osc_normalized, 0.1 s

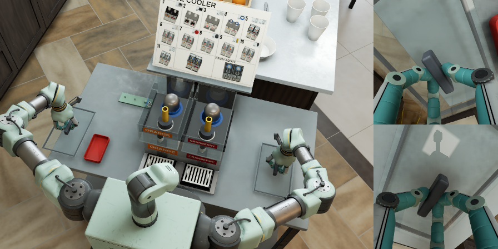R 534 -407 47, 0 1 -100, 0 -100 -1, 9, tips 0 -19 146, 6 7 142, -6 7 142. L 474 526 63, 0 0 -100, -1 -100 0, 9, tips 0 18 146, 6 -8 142, -6 -8 142. Base. Camera -300 -156 1512, 54 10 -84, 25 -97 4

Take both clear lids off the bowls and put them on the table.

[0.000, -0.001, -0.004, 0.000, 0.000, 0.000, 0.93, 0.000, 0.000, 0.000, 0.000, 0.000, 0.000, 0.000, 0.000, 0.000, -0.001, 0.002, -0.038, 0.000, 0.000, 0.000, 0.88, 0.000, 0.000, 0.000, 0.000, 0.000, 0.000, 0.000, 0.000, 0.000, 0.000, 0.000, 0.000]
